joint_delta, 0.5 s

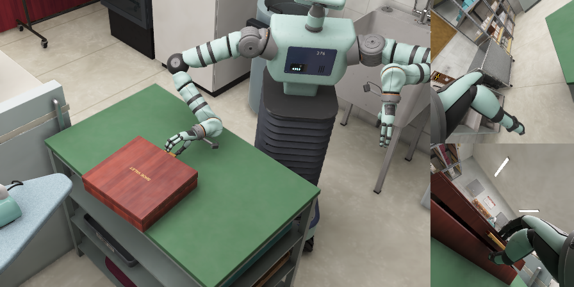R joints 12 75 -51 116 7 -120 163, 401 -508 866, 50 -61 -61, 39 -47 79, 39, tips 13 14 104, 18 66 105, 3 64 105. L joints 76 84 -54 134 97 -95 100, 440 227 1060, -1 0 -100, -100 0 1, 81, tips 13 11 103, 18 -89 104, 3 -90 105. Torso joints 248. Base. Camera 1702 -297 2100, -74 -3 -67, -7 100 4

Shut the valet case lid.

R473530546551557537463538t500480500i501521500m500521500 L500501501501501500500499t500500500i500500500m500500500 B500500500
